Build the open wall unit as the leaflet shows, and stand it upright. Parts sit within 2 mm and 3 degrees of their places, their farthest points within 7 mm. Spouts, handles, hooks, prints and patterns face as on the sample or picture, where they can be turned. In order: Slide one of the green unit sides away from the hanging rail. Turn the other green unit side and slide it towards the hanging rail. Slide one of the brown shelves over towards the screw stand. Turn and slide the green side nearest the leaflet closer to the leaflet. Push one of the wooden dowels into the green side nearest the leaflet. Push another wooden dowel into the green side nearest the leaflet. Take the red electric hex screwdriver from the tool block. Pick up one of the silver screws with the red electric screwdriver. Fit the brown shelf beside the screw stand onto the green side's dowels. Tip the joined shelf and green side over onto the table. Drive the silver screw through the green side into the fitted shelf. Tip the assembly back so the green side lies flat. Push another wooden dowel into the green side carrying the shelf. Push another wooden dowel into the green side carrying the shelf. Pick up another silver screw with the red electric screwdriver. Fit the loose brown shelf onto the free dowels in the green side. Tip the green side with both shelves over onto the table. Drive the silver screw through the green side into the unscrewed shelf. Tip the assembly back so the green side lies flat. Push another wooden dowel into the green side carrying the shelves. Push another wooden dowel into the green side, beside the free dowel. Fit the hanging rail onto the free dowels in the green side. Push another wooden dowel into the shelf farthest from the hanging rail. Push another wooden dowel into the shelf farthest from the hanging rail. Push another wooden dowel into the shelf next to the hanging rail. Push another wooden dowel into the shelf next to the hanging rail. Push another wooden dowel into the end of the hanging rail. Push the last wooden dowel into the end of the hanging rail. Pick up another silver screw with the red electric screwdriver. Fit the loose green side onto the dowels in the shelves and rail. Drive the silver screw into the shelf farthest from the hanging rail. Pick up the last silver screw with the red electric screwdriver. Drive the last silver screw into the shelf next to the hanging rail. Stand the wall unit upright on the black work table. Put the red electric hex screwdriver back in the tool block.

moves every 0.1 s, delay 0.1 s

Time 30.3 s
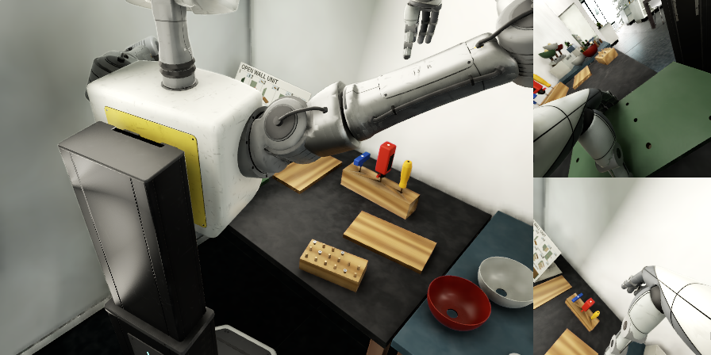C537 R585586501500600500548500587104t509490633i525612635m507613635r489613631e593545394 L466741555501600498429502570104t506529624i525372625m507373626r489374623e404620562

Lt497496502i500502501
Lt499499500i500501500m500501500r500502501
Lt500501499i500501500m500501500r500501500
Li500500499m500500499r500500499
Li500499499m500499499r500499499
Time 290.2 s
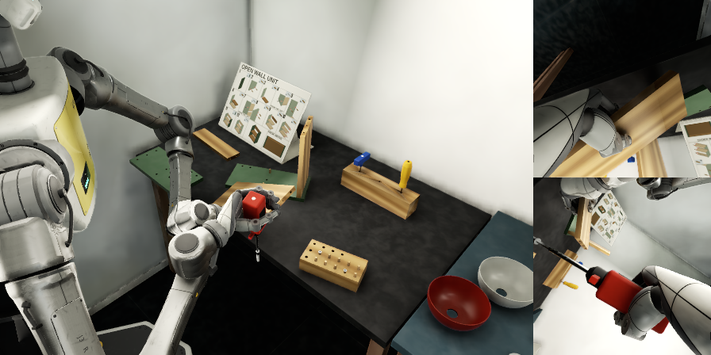C537 R504661435598503520481482597000t517539629i523556631m506549630r488556629e437677320 L484714505555490583465407512010t516463634i524437635m506437635r488438631e423665538

Rt490520493 L504475535493494484500t501465484i498519492e490482527
Rt490520493 L505477536493495484500t501465484e488483526
Rt490520493 L506479536493495484500t500465484e486484525
Rt490520493r500499500 L506480537493495483500t500465484m499513494e485484523
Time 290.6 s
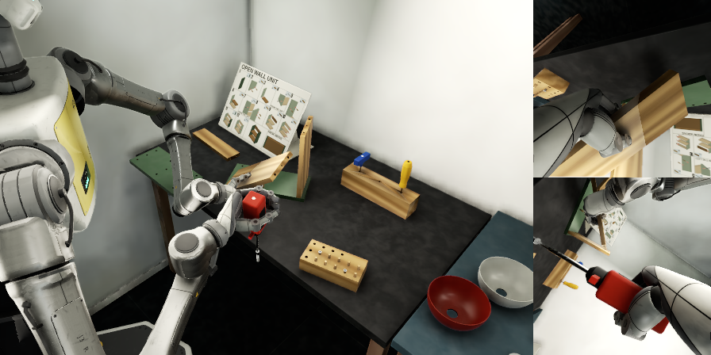C537 R504661435598503520481482597000t517539629i523556631m506549630r488555629e438677320 L485704521545488589443420519010t516463634i525437635m506437635r488438631e418658550

Rt490520493 L507482536493496484500t500465484
Rt490520493 L507484534492497484500t500465484
Rt490520493 L508485532492497484500t500465484
Rt490520493 L509487530492497484500t500466484
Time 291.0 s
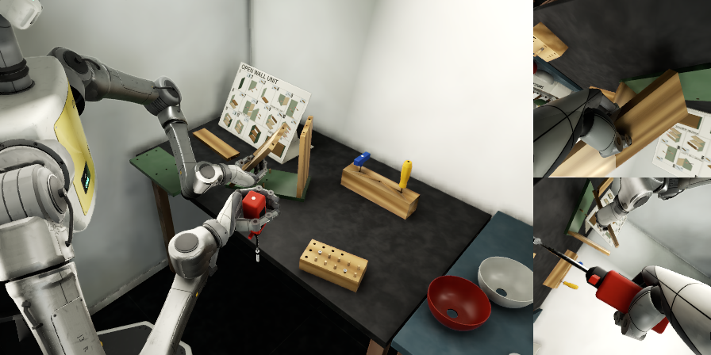C537 R504661436598503520481482597000t517539629i523556631m506549630r488556629e437677320 L488697537536490593424439523010t516463634i525437635m506437635r488438631e411651559

Rt490520493 L510489528492497484500t500466484
Rt490520493 L511491527492498484500t500465484e492491509
Rt490520493 L511491525492499485500t499465484e494491508
Rt490520493 L510492522492499486500t499466484e494494506
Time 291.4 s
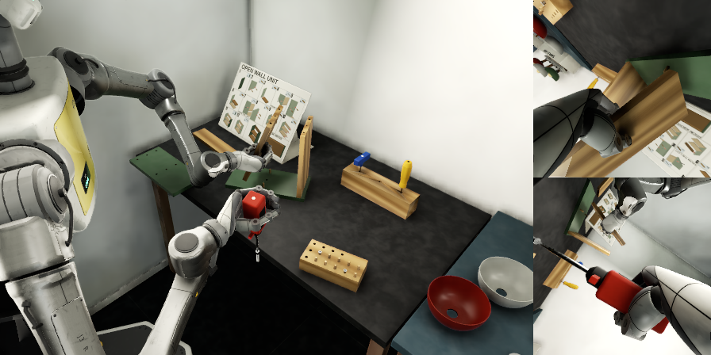C537 R504661436598503520481482597000t517539629i523556631m506549630r488556629e437677320 L493693549530494595411463526010t516463634i525437635m506437635r488438631e405647564

Rt490520493 L508496518493499488500t499466484e495498503
Rt490520493 L506502513496499491500t499465484e498501500
Rt490520493 L503506508498500494500t499465484
Rt490520493 L500508503t499466484r501506497
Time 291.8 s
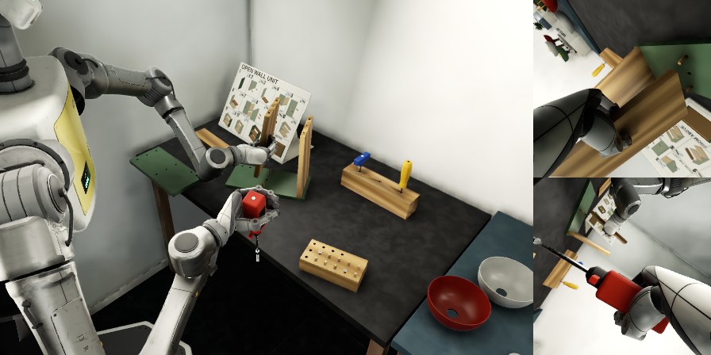C537 R504661436598503520481482597000t517539629i523556631m506549630r488556629e438677320 L497693557528498596406480527010t516463634i525437635m506437635r488438631e403646566

Rt490520493 L499508500t499466484
Rt490520493 L499506498500500500500t498466484
Rt490520493 L499503498t498465484r500505498
Rt490520493 L499500499t498465484
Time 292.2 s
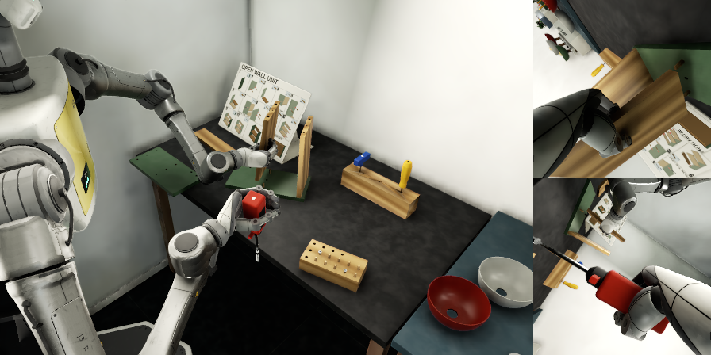C537 R504661436598503520481482597000t517539629i523556631m506549630r488556629e437677320 L497697557528498596406482527010t516463634i525437635m506437635r489438631e403648565

Rt490520493 Lt498466484
Rt490520493r501498499 Lt498466484
Rt490520493 Lt498466484i498518492
Rt490520493 Lt498466484
Rt490520493r500499500 Lt498466484
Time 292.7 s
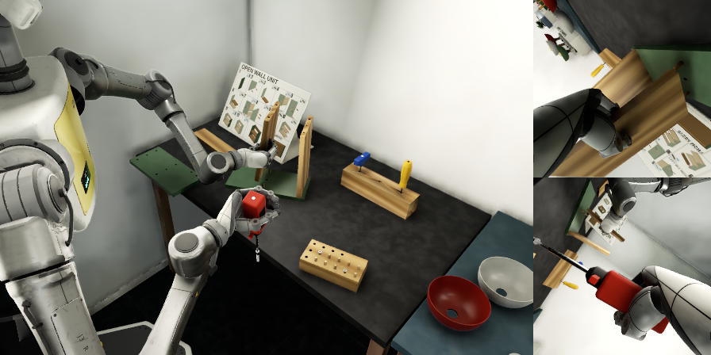C537 R504661436598503520481482597000t517539629i523556631m506549630r489555629e437677320 L497697557528498596406481527010t516463634i526437635m506437635r489438631e403648565

Rt490520493 L499497498t498465484i496516493
Rt490520493 Lt498465484
Rt490520493 Lt498465484i497517493
Rt490520493r500498499 Lt497466484
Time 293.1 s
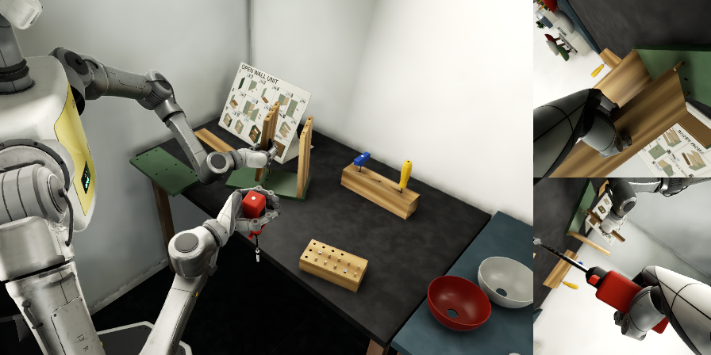C537 R504661436598503520481482597000t517539629i523556631m506549630r489556629e437677320 L497697557528498596406481527010t516463634i524437635m506437635r489438631e403648564

Rt490520493 Lt497465484i497518493
Rt490520493 Lt497465484i496517493
Rt490520493r500499500 Lt497465484
Rt490520493 Lt497466484
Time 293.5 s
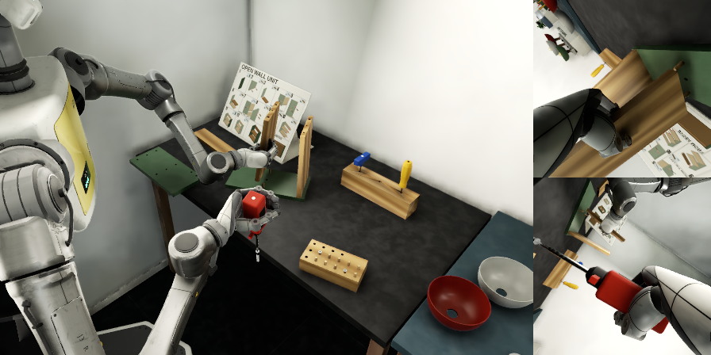C537 R504661436598503520481482597000t517539629i523556631m506549630r489555629e437677320 L497697557528498596406481527010t516463634i524437635m506437635r489438631e403648564

Rt490520493 Lt497466484
Rt490520493 Lt497466484r500506498
Rt490520493r500498499 Lt497466484i498518492
Rt490520493 Lt496466484
Rt490520493 Lt496466484
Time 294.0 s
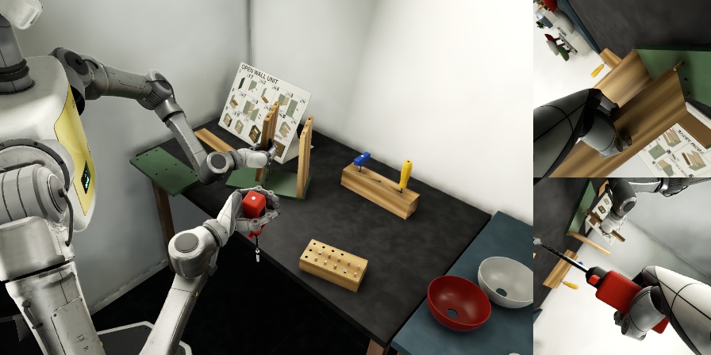C537 R504661436598503520481482597000t517539629i523556631m506549630r489555629e437677320 L497697557528498596406481527010t516463634i525437635m506437635r488438631e403648564

Rt490520493i499488495r500499500 L499499499500499498500t496466484i497517493r500507497
Rt490520493 L499500499499499496500t496466484
Rt490520493 L499500498499499494500t496466484
Rt490520493i498490497 L499500498499499493500t496466484
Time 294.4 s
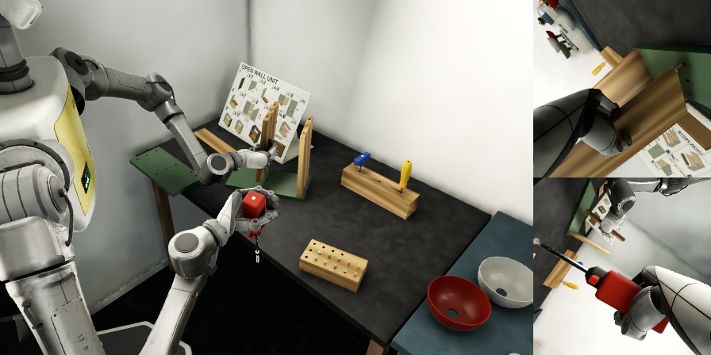C537 R504661436598503520481482597000t517539629i524556631m506549630r489556629e437677320 L497698557527498596405485526010t516463634i525437635m506437635r488438631e403649564

Rt490520493i498491497r500498499 L498501498499499494500t496466484
Rt490520493i498490496 L498501498499499496500t496466484m500513493
Rt490520493i498488495 L499502499499499497500t496466484
Rt490520493r500499500 L499503500t495466484
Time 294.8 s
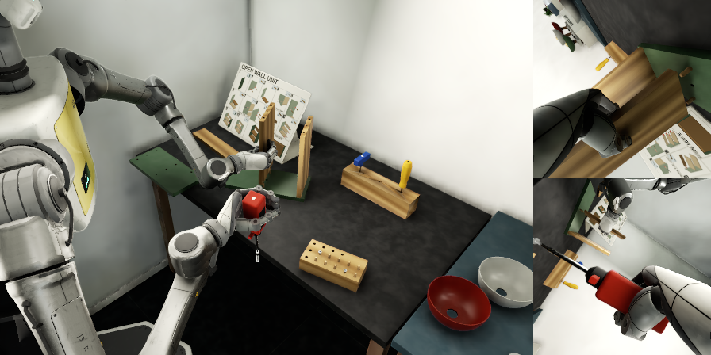C537 R504661436598503520481482597000t517539629i524556631m506549630r489555629e437677320 L497699557525498597403493525010t516463634i525437635m506437635r488438631e403652562

Rt490520493 L499502499t495466484
Rt490520493i498490496 L499501499t495466484
Rt490520493r500498499 L499500499t495466484m500512494
Rt490520493 Lt495466484
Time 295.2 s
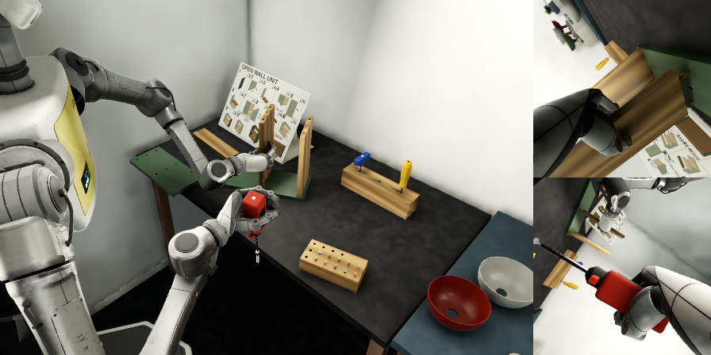C537 R504661436598503520481482597000t517539629i524556631m506549630r489556629e437677320 L497700557525499597403494525010t516463634i525437635m506438635r488438631e403653561

Rt490520493 Lt495466484
Rt490520493r500499500 Lt495466484
Rt490520493 Lt495466484
Rt490520493 L499500499501500499500t495466484
Rt491520493 L499501499t495466484
